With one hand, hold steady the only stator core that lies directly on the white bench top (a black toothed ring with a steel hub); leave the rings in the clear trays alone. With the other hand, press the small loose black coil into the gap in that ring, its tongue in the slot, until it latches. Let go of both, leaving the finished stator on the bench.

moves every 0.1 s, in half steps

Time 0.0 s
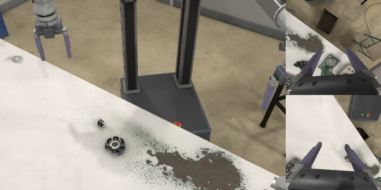C544 R424670476500600500599500515080e437608498 L602670416500600500599500515080e598608440

R500498500500500500460 L500498500
R502498498500502500460 L496498501500498502500
R507498497498502502460 L485498503500494502500
R514498493493506505500 L458498503500486508500
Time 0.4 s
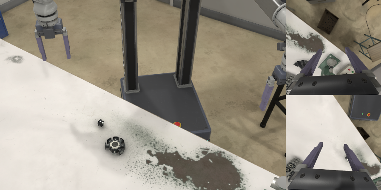C544 R424670476499600499599501514068e437608498 L599670416499600500598501518080e597608441

R522496484488514508462 L421496504501474515500
R530496476484520509500 L392496506502466519500
R535494471481522510500 L376494508506460522500
R537492471479522510500 L369490509507458524500
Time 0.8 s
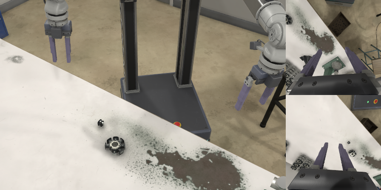C544 R430670471492599489600508500034e445608500 L577670417485599501590513542080e586608441

R539488470478522509500 L367488508509456526500
R539486470478524508500 L365486508509456526500
R539484470476524507500 L365484508511456525500
R537484469476522507500 L368482506513458525500
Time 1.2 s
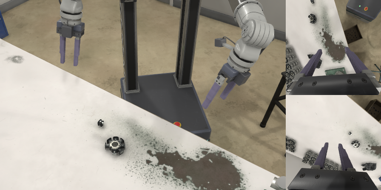C544 R438667464483595475598513482034e456608503 L550667418469595500570523568080e572608443

R539482470476522507500 L366478506515458526500
R537480469476522505500 L368476506517460524500
R537478469474520505500 L367474508519460525500
R537476469474520505500 L367472508521460525500
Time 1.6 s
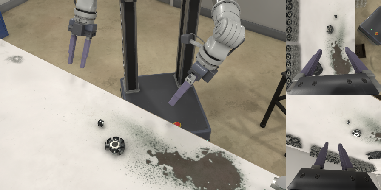C544 R445664458475589463593512465034e467608505 L523663419453588501544523587080e557608444

R539474472475520503500 L367470508523462525500
R539472470475520503500 L368468506523464525500
R537470469473520502500 L368466506526464524500
R537470471473518500500 L374466506526466524500
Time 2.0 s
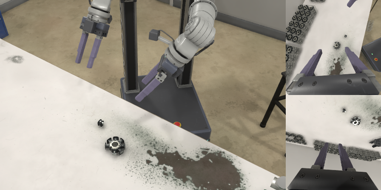C544 R453659451467581452587506451034e477608506 L496657421439579501517511598080e541608445

R534470475475516501500 L382466507526470522500
R527476479482512500500 L411472505519476518500
R515484487488508499500 L446480503512486511500
R507490495 L477488501505494505500
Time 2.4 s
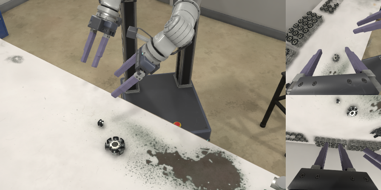C544 R457655448463575445583500444034e483608507 L479653421431572501502500600080e530608445

L493494503502498502500
R502498500 L500496502
hold
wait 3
R502498502 L503498503
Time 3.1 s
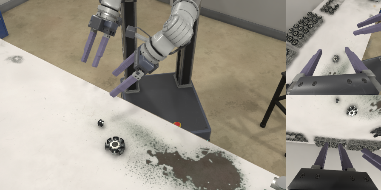C544 R458655448463575445583500444034e483607507 L479653422431572501501500600080e529607445

hold
hold
hold
hold
R502502500e502506500 L502504500e500506498
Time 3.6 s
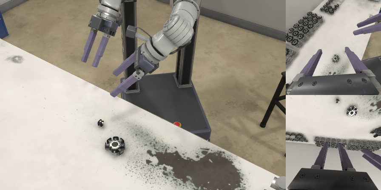C544 R458655448463575445583500444034e483607507 L479653422430572501501500600080e530607445

R502512500e502514500 L502512500e500514498
R502522502e502526500 L502522500e500526500
R502530502e502534500 L500530500e500534500
R502540502e500540500 L500540500e498540500
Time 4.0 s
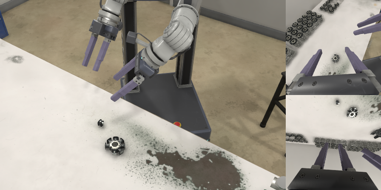C544 R458660448463575445583500444034e483612507 L479658422430572501501500600080e530612445

R500548500e498546498 L500548502e498546500
R500556500e497548493 L502556502e496548501
R500556500e497548493 L502556502e496548501
R502554500e499548496 L502554500e496548499
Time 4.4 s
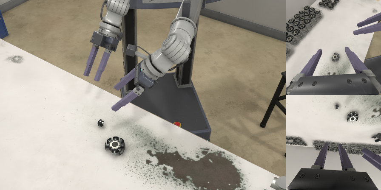C544 R458671448463576446583500444034e483622506 L479669422431573501501500600080e529622445

R502554502e500548498 L502554500e496548499
R502552502e500548500 L502552500e498548500
R500550500e500548500 L500550502e498548500
R500554500e500548498 L500554502e498548500
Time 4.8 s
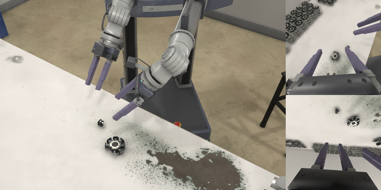C544 R458681448463576446583500444034e483632506 L479679422431573501501500600080e529632445

R502554500e500548498 L502554500e498548500
R502554502e500548498 L502554500e498548500
R502552500e500548500 L502552500e500548500
R500552500e500548500 L500552500e498548500
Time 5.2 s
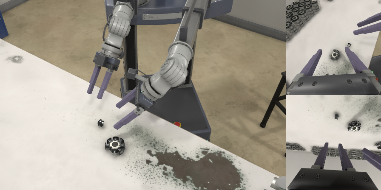C544 R458691448464576447583500444034e483642506 L479689422432573501501500600080e529642445

R500552500e500546500 L500552500e500546500
R500552502e500548500 L502552500e500548500
R502550502e502548500 L502550502e500548500
R502552500e500548500 L502552502e500548500
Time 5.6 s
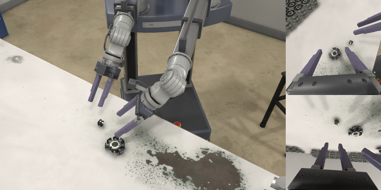C544 R458701448463576446583500444034e483652506 L479699422432573501501500600080e529652445

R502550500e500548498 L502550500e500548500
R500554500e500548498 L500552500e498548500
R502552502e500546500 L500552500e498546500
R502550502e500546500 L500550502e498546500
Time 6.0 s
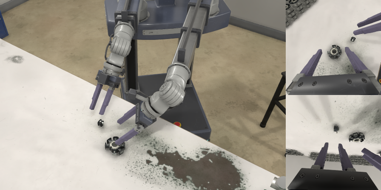C544 R458711448464576446583500444034e483662506 L479709422432573501501500600080e529662445

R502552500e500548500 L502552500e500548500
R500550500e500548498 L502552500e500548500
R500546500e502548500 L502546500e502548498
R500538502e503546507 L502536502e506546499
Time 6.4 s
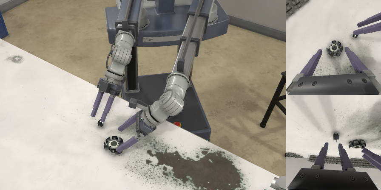C544 R458720448463575446583500444034e483672507 L479718422431572501501500600080e529672445

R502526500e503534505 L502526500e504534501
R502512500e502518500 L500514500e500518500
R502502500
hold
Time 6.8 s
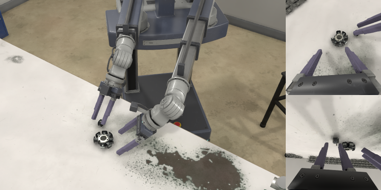C544 R458723448463575445583500444034e483676507 L479721422430572501501500600080e530676445

hold
hold
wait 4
R500498502 L502496500
R500490502e500492500 L502490500e502492500
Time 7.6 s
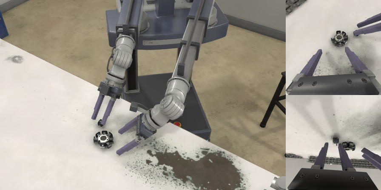C544 R458723448463575445583500444034e483676507 L479721422430572501501500600080e530676445

R500480502e500482500 L502480500e500482500
R500476500e500478498 L500476502e500478500
L500484502
R502494500
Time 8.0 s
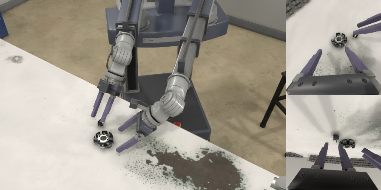C544 R458720448463575445583500444034e483673507 L479718422430572501501500600080e530673445

hold
hold
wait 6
R504496501 L492498507
R506496501 L485498513
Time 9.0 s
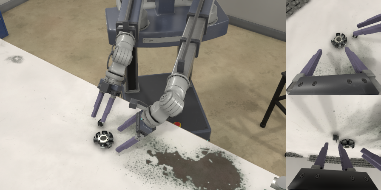C544 R458720448463575445583500444034e483673507 L478718422430572501501500600080e529673446

R510498500 L473498523
R510500500 L467500528
R508504500502500498500 L465508529499500494500
R504508501507500495500 L470518524501500488500
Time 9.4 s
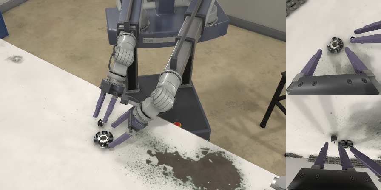C544 R460721448463576446583500444034e485673507 L472719428432574501501500600080e523673450

R500514500510500494500 L481526514500500480500
R500518500512500492500 L493532505500500473500
R500518500512500492500 L500532502500500473500
R502514500510500492500 L502526502499500477500
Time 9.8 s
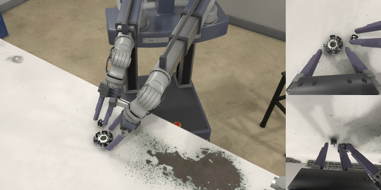C544 R460724448468582452583500444034e483673503 L470725429446584501501500600080e514673452

R502508500 L500514502
R500502500502500498500
L502498500500500500500
R502498500500500500478
hold
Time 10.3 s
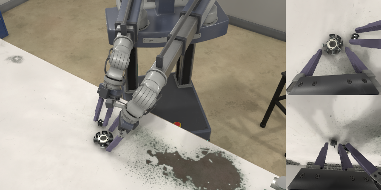C544 R460725447469583454583500444034e482673501 L470727429449586500501500600080e512673452

hold
hold
hold
R500498502
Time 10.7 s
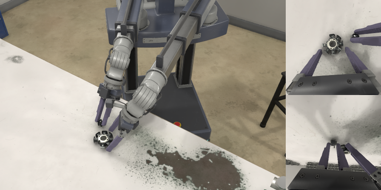C544 R460725447469583454583500444020e482673501 L470727429449586500501500600080e512673452

hold
hold
hold
R502498500500500502490
hold
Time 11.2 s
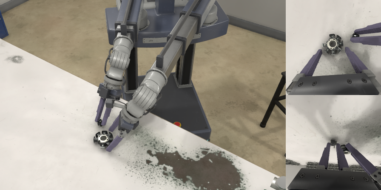C544 R460725448469583454583500444020e482673501 L470727429449586500501500600080e512673452

R502498500500500500500
hold
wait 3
R500490500495500503500 L500498500500500500478
R500482500488498508500
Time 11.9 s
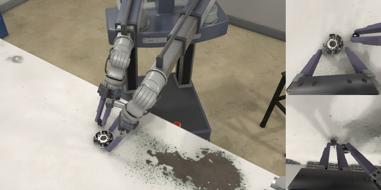C544 R460724447468582452583500444020e482673502 L470727429449586500501500600080e512673452

R500470490483490513500
R501464476479480514500
R498468453481460510500
R496476434487442505500
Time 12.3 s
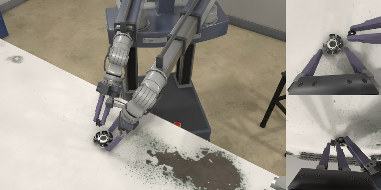C544 R459719441473573437592500462020e481673506 L470727429449586500501500600072e511673452

R495484429491434502500
R496490434496430501500
R500494445498428502500
R502496451500426500500
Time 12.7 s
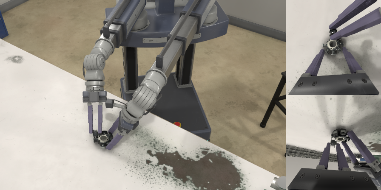C544 R458717428506571430600500509020e464673497 L470727429449586500501500600063e512673452

R506498462500426500500 L502498500500500500493
R508500473502426500500 L502498500500500500504
R509504486503428503500
R510506494503436503500
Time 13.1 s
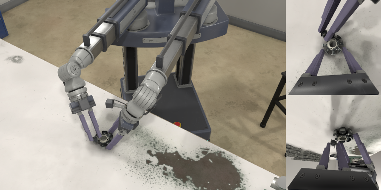C544 R460718423539572443583500556020e447673484 L470727429449586500501500600062e512673452

R508506500503454503500
R505504503503474503500
R505502503502488502500
hold
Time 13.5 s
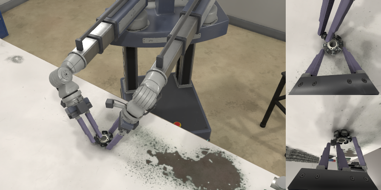C544 R460719423547574452572500570020e441673477 L470727429449586500501500600062e512673452

hold
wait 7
R503502503502500502500
R505504503503500503500
R503504503503500503500
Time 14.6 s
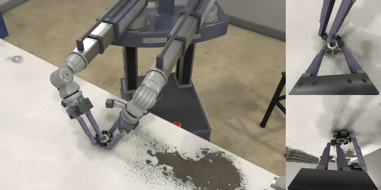C544 R461720423546575452572500569020e442673476 L470727429449586500501500600062e512673452

hold
R502500502502500502500
R502500502
hold
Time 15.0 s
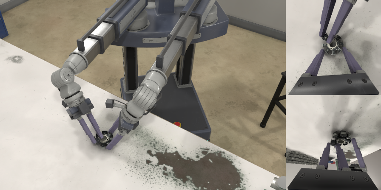C544 R461721424545576453572500569020e443673476 L470727429449586500501500600062e512673452

R502500502502500502500
R502502500
R502504500503500503500
R502504500503500503500
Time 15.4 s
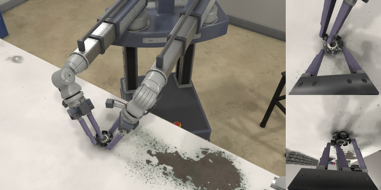C544 R461721424544577454572500569020e443673475 L470727429449586500501500600062e512673452

R502504500503500505500
hold
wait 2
R502498500500500500510
R502498500500500500504
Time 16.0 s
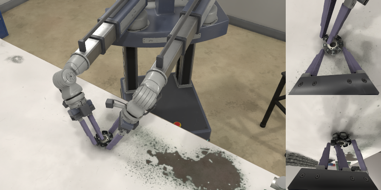C544 R461722424543579455572500569020e444673475 L470727429449586500501500600062e512673452

hold
hold
hold
hold
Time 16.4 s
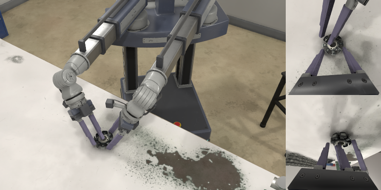C544 R461722424543579455572500569024e444673475 L470727429449586500501500600062e512673452

hold
hold
R500496500
R498492502497500497500
R497488503495500495500
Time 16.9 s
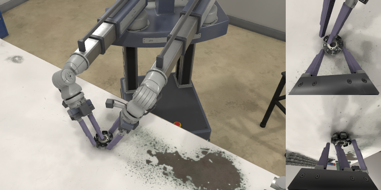C544 R461722424543578454572500569024e444673475 L470727429449586500501500600062e512673452

R497488503
R498492502498500498500
hold
R500496502
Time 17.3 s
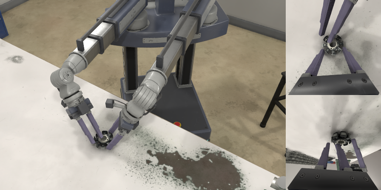C544 R460721424545576453572500569024e442673476 L470727429449586500501500600062e512673452

R500498502500500500476
hold
hold
hold
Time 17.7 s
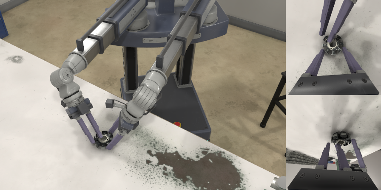C544 R460721424545576454572500569018e442673476 L470727429449586500501500600062e512673452

hold
hold
hold
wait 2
R502500500500500502500
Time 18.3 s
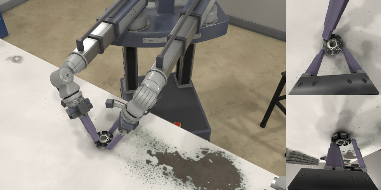C544 R460721424545576454572500569000e442673476 L470727429449586500501500600062e512673452

R502502500502500502500
R502504500503500503500
R502506500505500503500
R502506500503500505500 L500500502500500498500
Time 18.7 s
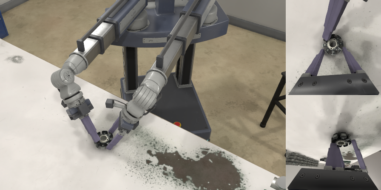C544 R460722424544578455572500569000e443673475 L470727429449586500501500600062e512673452

R502504500503500505500
R502506498503500505500
R502508498505500503500
R503508497 L500502500
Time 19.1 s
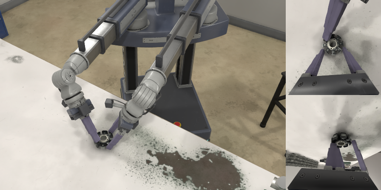C544 R460722424542579456572500569000e444673475 L470727429450587500501500600063e511673452

R503510497505500505500 L500502500500502500500
hold
hold
R503506497503500503500 L500502500500502500518
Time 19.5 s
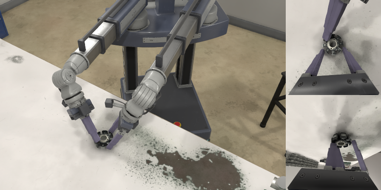C544 R460722424542579456572500569000e444673474 L470727429450587500501500600062e511673452

R503502497500500500500
R503492497495500495500
R500480500490500490500
R492472509488500487500 L500490500501500506500
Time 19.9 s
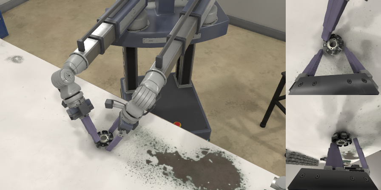C544 R460721424545576453572500569000e443673476 L470727429450587501502500600077e511673452

R483466521486500487500 L502478500501500515500
R476466528486500487500 L504460501500500529500
R471466531486500487534 L510442500499500541500
R471466533486500487500 L531432500501500545500
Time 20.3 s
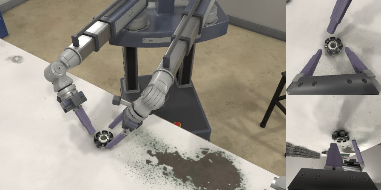C544 R456715428552567446572500569000e435673484 L470721429436576501502500600080e519673452

R472470533488500489500 L553434499501500541500
R472476533491500492500 L572448499502500531500
R473484529495500495500 L576466500500500518500
R481492522 L562482499
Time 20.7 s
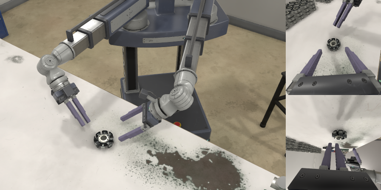C544 R450710435555560442572500569016e429673492 L483711429420561501501500600080e539673452

R489496514498500500500 L539494500
L518498502
L506498501500500500500
hold
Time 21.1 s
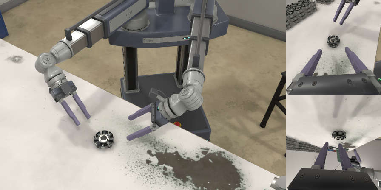C544 R448710437556559442572500569034e428673494 L488710429420560501502500600080e543673453

hold
L502498500
hold
hold
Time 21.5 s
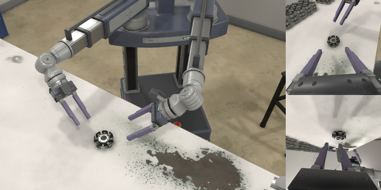C544 R448710436556559442572500569034e428673494 L488710429420560501502500600080e543673452

hold
hold
hold
hold
